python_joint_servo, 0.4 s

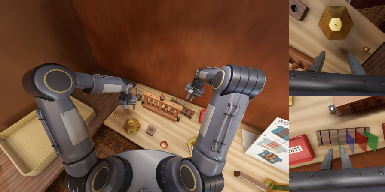R joints -8 38 -32 83 -1 58 22, 517 -342 181, -1 0 -100, 63 78 0, 18. L joints -12 36 6 104 -30 51 38, 442 108 161, 0 0 -100, 0 100 0, 55. Torso joints 578. Base. Head 0 50. Camera 49 0 769, 64 0 -77, 0 -100 0
right.servo_j([-0.138, 0.658, -0.553, 1.447, -0.009, 1.014, 0.389])
right.gripper.move(0.018)
left.servo_j([-0.210, 0.621, 0.102, 1.819, -0.520, 0.885, 0.669])
left.gripper.move(0.055)
torso.move(0.578)
base.move(0.000, 0.000, 0.000)
head.move(0.000, 0.871)

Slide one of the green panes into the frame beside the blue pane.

right.servo_j([-0.132, 0.681, -0.550, 1.410, 0.003, 1.023, 0.409])
left.servo_j([-0.210, 0.622, 0.102, 1.818, -0.520, 0.886, 0.668])
